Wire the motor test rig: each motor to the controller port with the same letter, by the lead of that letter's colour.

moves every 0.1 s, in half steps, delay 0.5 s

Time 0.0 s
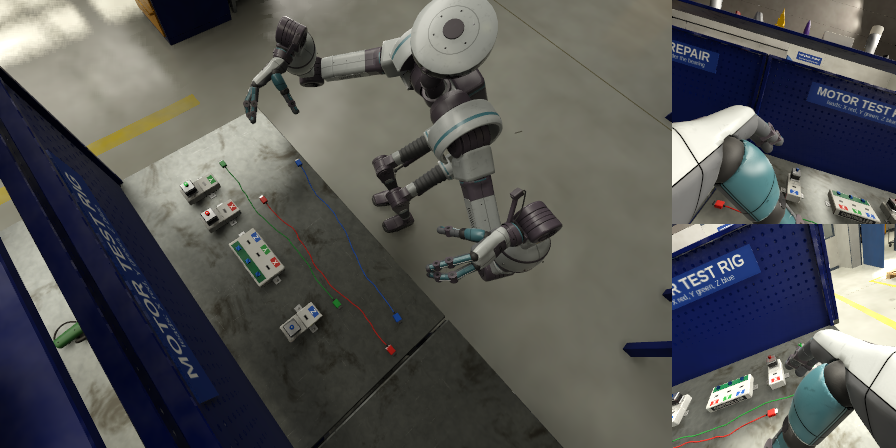C567 R468710436524563426404504473119t521486652i530630654m506630655e497770549 L586695316421558518540527587119t521513652i530370654m506370654e675780330

hold
R500496500 L500498500
R500488500e500490500 L500490500e500490500
R501478501e503478500 L503480500e500480500
R501470501e506468503 L503470500e500472500
R503462500e506462503 L501462501e500464500
R500454500e504454502 L500454500e501456499
R500446500e501448499 L500448500e502450496
R500444500e499446499 L500444500e500446492
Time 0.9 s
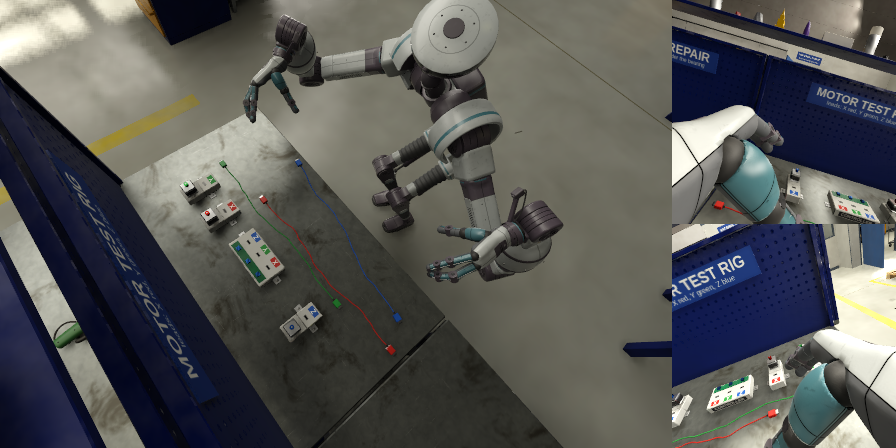C567 R468708436524563426404504473119t521486652i530630654m506630655e496769549 L586693316421558518540527587119t521513652i530370654m506370654e675780330

R500446500e500448500 L500446500499500501500e499450493
R500454500499500501500e503454500 L500454500e500456497
R500460500e504460502 L501460501e500462500
R500462500e504460502 L501462501e500464500
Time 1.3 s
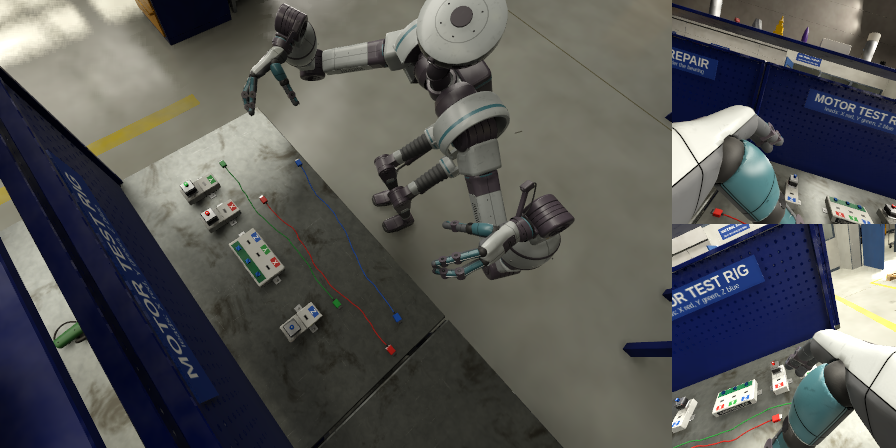C567 R469698436524563426404504473119t521486652i530630654m506630655e497758549 L586683316421558518540527587119t521513652i530370654m506370654e676769329

R500458500e503456500 L500460500e499460499
R500458500e503456500 L500460500e499460499
R501460501e504458502 L500460500e497462500
R501460501e507458502 L500460500e497462500
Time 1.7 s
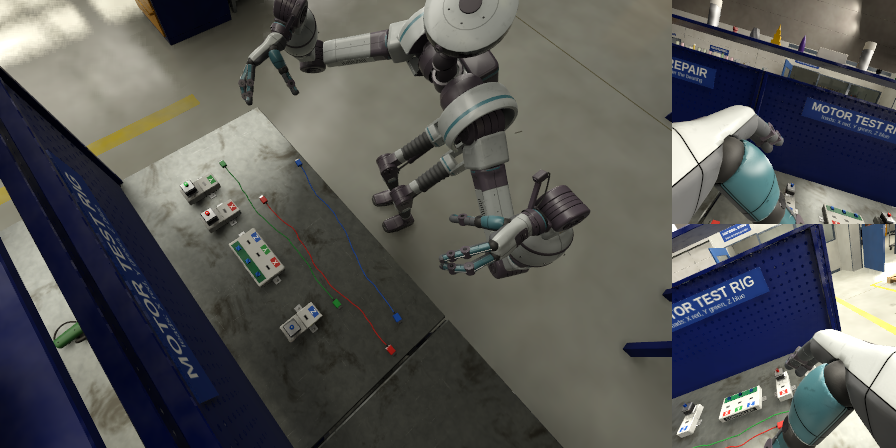C567 R469688436524563426404504472119t521486652i530630654m506630655e497750549 L587673316420558518540528587119t521513652i530370654m506370654e675761328

R500456500e506454500 L500458500e497460500
R500454500501500501500e506452500 L503454500e499458499
R500456500e508452503 L503456500e499460501
R501454501e510450505 L500454500e499456501
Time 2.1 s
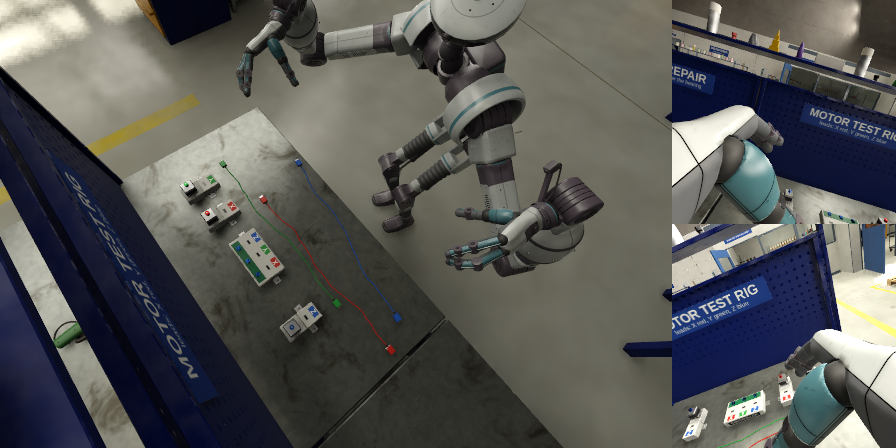C567 R469679436524562426404503472119t521486652i530630654m506630655e498741549 L587665316420558518540528587119t521513652i530370654m506370654e675752328

R501454501e511450506 L500456500e500458503
R500452500e510448505 L501454501e500456503
R500454500e513450505 L501454501e498458504
R500452500e515448505 L501452499e498456504
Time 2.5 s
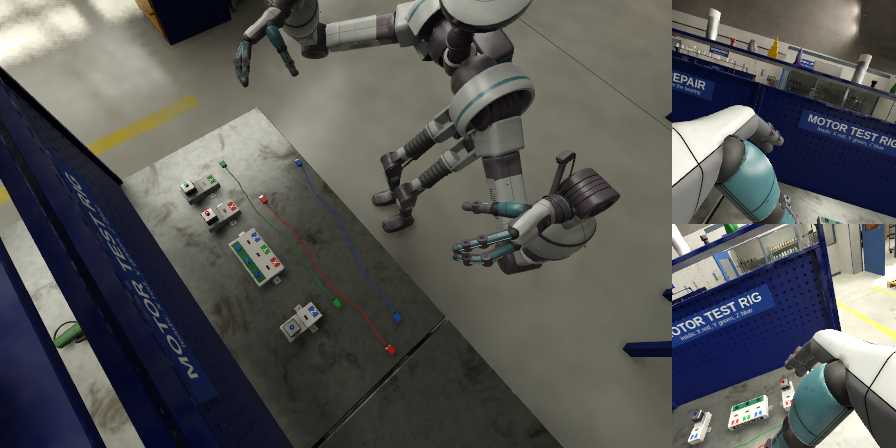C567 R469670436523563426404503472119t521486652i530630654m506630655e499731549 L587655316420558518540528587119t521513652i530370654m506370654e675743328

R500456500e518450508 L501456499e500458506
R500458500e520450506 L500458500e500458506
R500464500e522454506 L497462500e500462508
R499472499e528458509 L497468500e501468513
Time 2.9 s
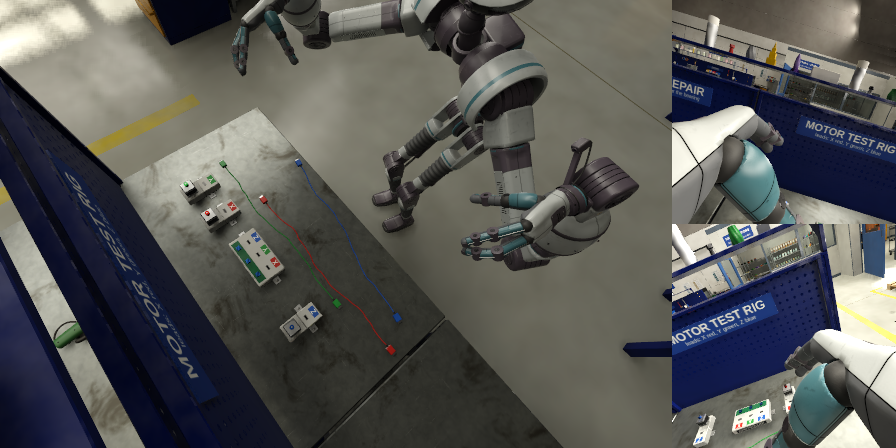C567 R469660437523563426404503472119t521486652i530630654m506630655e501720550 L587646316420558518540528587119t521513652i530370654m506370654e674734328

R497486500e527470511 L496480498e501478513
R496498498500502497500e518486505 L496492498501500499500e500488508
R496510498 L496502498
R497504497
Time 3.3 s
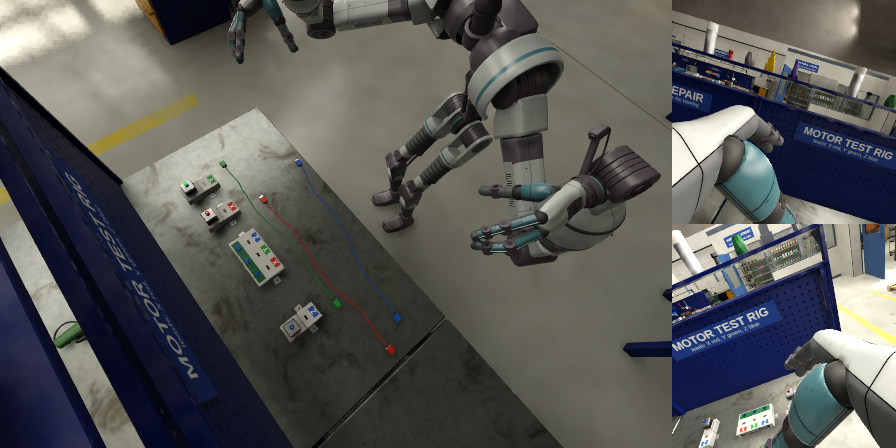C567 R469649437523563426404503472119t521486652i530630654m506630655e506706551 L587635316420558518540528587119t521513652i530370654m506370654e674722329

L500498500
hold
hold
B501500501
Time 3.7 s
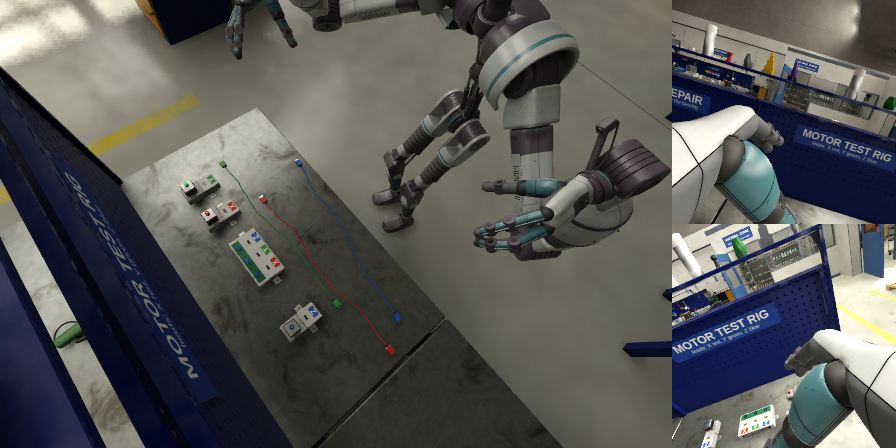C567 R468648436524563426404504473119t521486652i530630654m506630655e510702553 L586633316421558518540527587119t521513652i530370654m506370654e674719332

B506501510
B516503526
L496500496 B526506543
B535509556
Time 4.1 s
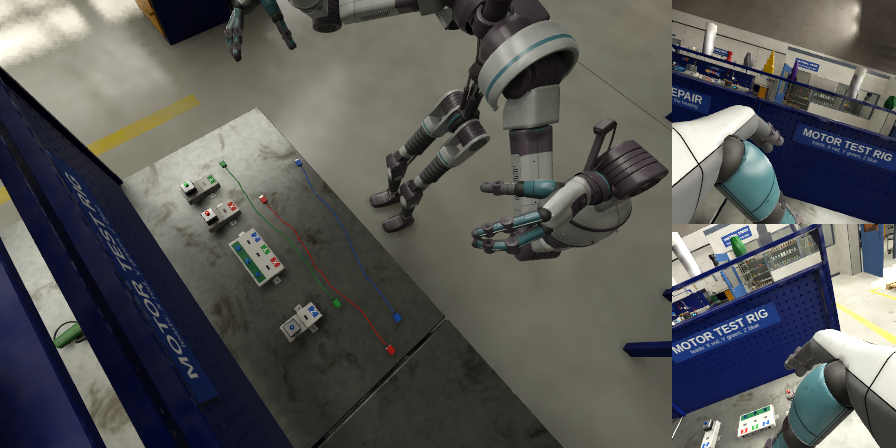C567 R468649436524563426404504473119t521486652i530630654m506630655e510703553 L586633316421558518540527587119t521513652i530370654m506370654e674719332

B540510565
B542511569
B541510566
B537509559
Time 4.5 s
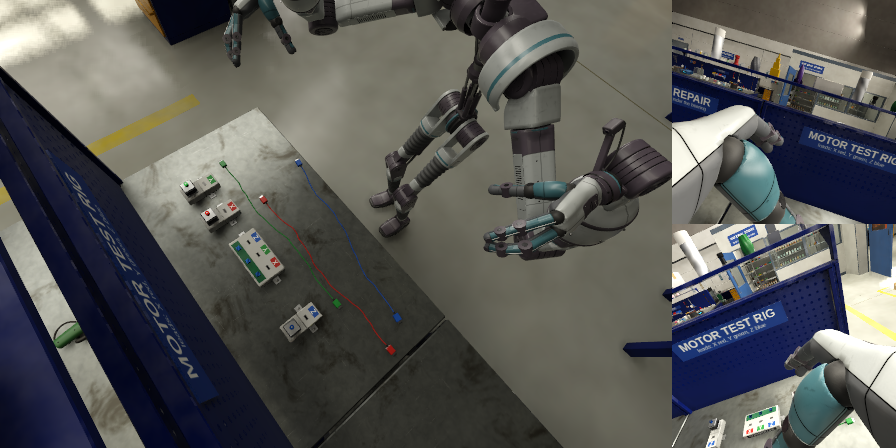C567 R468648427527562427405504468119t521486652i530630654m506630655e506703547 L592632312420558514536528589119t521514652i530370654m506370654e676719331

B529507548
B519505533
B509502515
hold
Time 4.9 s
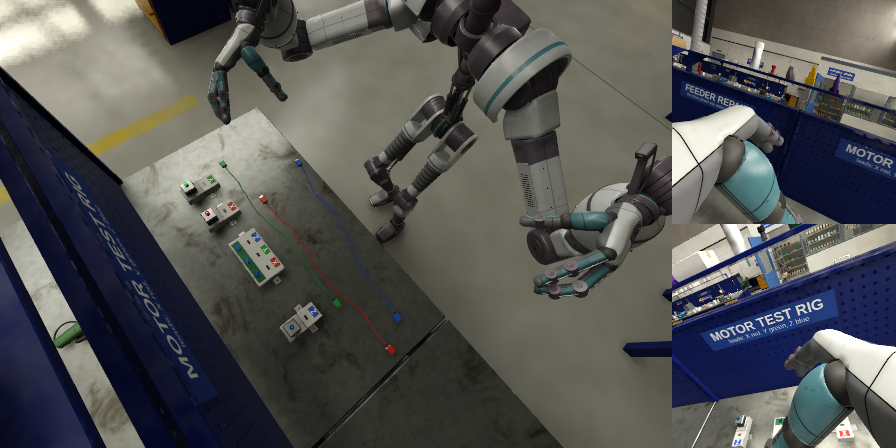C567 R466649382541563434413504451119t521486652i530630654m506630655e482703511 L609633294419558499518527595119t521514652i530370654m506370654e690719331

hold
R501496508
hold
hold
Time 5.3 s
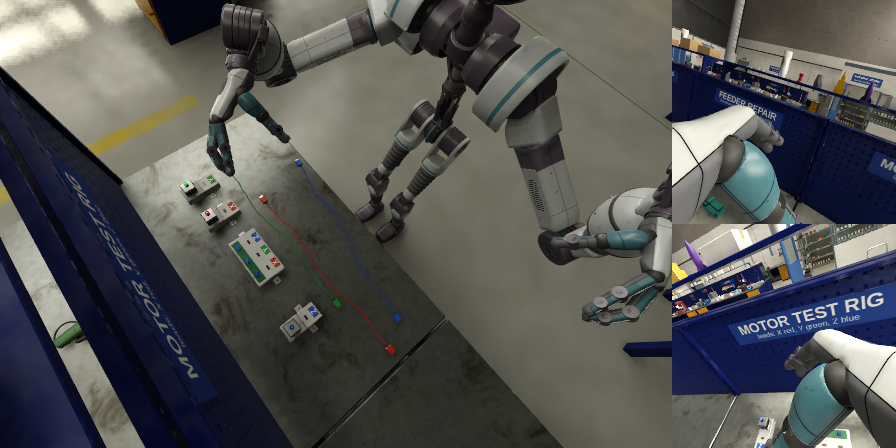C567 R470649354549563440420505440119t521486652i530630654m506630655e468703480 L624633284419558489506527596119t521514652i530370654m506370654e700719332

hold
hold
hold
hold
